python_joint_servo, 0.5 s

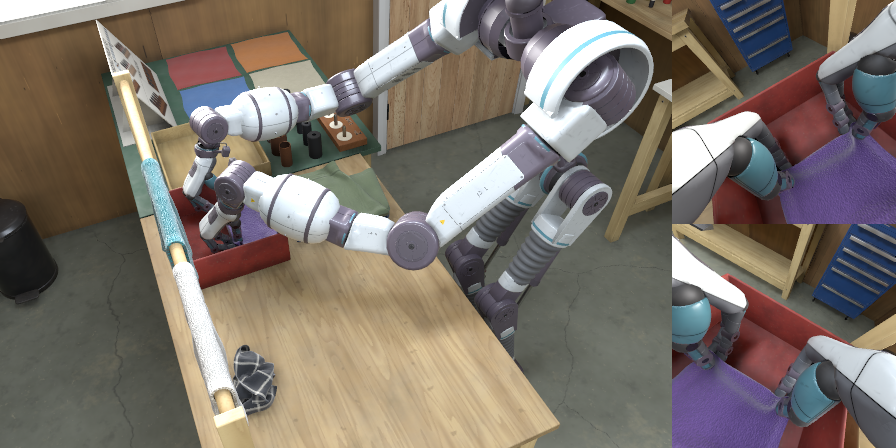R joints 58 30 -25 76 44 -82 10, 799 -299 56, -33 10 -94, 94 13 -32, 1, tips 18 42 153, 29 62 155, 6 63 154. L joints 67 0 -46 67 26 -83 44, 788 -159 54, -33 -13 -93, -94 5 33, 1, tips 22 -44 154, 27 -66 155, 6 -65 153. Torso joints 495. Base. Camera 868 1005 1221, -22 -67 -71, -94 35 -4
right.servo_j([1.016, 0.530, -0.437, 1.328, 0.771, -1.436, 0.180])
right.gripper.move(0.001)
right.move_thumb(0.018, 0.042, 0.153)
right.move_index(0.029, 0.062, 0.155)
right.move_middle(0.006, 0.063, 0.154)
left.servo_j([1.178, -0.005, -0.809, 1.173, 0.453, -1.445, 0.766])
left.gripper.move(0.001)
left.move_thumb(0.022, -0.044, 0.154)
left.move_index(0.027, -0.066, 0.155)
left.move_middle(0.006, -0.065, 0.153)
torso.move(0.495)
base.move(0.000, 0.000, 0.000)

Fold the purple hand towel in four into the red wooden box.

right.servo_j([1.067, 0.491, -0.456, 1.208, 0.764, -1.412, 0.138])
right.gripper.move(0.000)
right.move_thumb(0.024, 0.072, 0.143)
right.move_index(0.029, 0.043, 0.147)
right.move_middle(0.007, 0.055, 0.150)
left.servo_j([1.229, -0.020, -0.842, 1.047, 0.509, -1.376, 0.746])
left.gripper.move(0.000)
left.move_thumb(0.025, -0.073, 0.143)
left.move_index(0.029, -0.046, 0.147)
left.move_middle(0.006, -0.062, 0.151)
